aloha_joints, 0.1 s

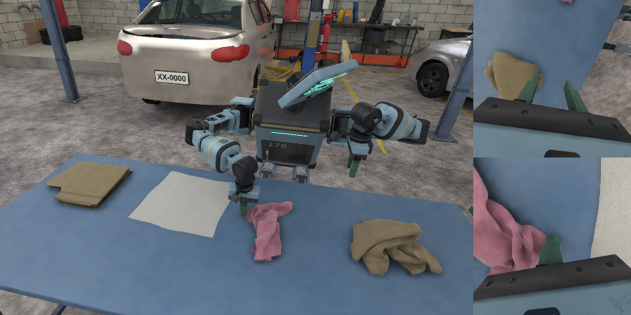R joints 133 27 -99 85 -82 85 57, 580 -134 834, 0 1 -100, 1 -100 -1, 0. L joints 150 43 -85 96 112 -110 -32, 496 233 1039, -2 0 -100, -100 -1 2, 50. Torso joints 286. Base. Camera 1420 1 1588, -84 -17 -51, -21 98 2
[2.611, 0.751, -1.483, 1.672, 1.957, -1.922, -0.557, 0.46, 2.320, 0.474, -1.723, 1.490, -1.428, 1.492, 0.994, 0.00, 0.286, 0.000, 0.000, 0.000]

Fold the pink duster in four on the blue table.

[2.611, 0.750, -1.483, 1.670, 1.956, -1.923, -0.558, 0.46, 2.317, 0.494, -1.728, 1.500, -1.434, 1.493, 0.983, 0.00, 0.285, 0.000, 0.000, 0.000]
